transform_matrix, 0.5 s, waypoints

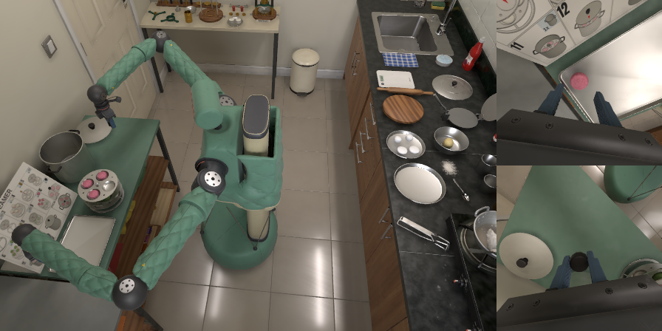R 664 -131 968, 1 0 -100, -77 63 -1, 30. L 733 571 870, 0 0 -100, -71 -71 0, 58. Base. Camera -198 1069 2274, 7 -60 -80, -100 -9 -2
right matrix: -0.633 -0.774 0.006 0.664 -0.774 0.633 -0.003 -0.131 -0.001 -0.006 -1.000 0.968; gripper: 0.030
left matrix: 0.709 -0.706 -0.004 0.733 -0.706 -0.709 0.001 0.571 -0.004 0.002 -1.000 0.870; gripper: 0.058
base: 0.000 0.000 0.000

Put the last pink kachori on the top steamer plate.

right matrix: -0.366 -0.931 0.003 0.634 -0.931 0.366 -0.004 -0.054 0.003 -0.004 -1.000 0.968; gripper: 0.000
left matrix: 0.709 -0.705 -0.003 0.732 -0.705 -0.709 0.001 0.571 -0.003 0.001 -1.000 0.827
